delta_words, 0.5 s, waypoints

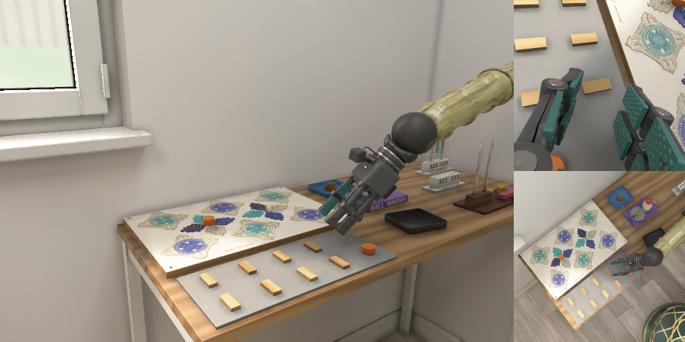R 166 311 761, -65 76 -4, -8 -1 100, 44. Base. Camera 390, 0 27 96, 100 0 0

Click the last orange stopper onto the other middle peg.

R right 62 down 18 near 22 ccw 6 tipright 1 B500500500
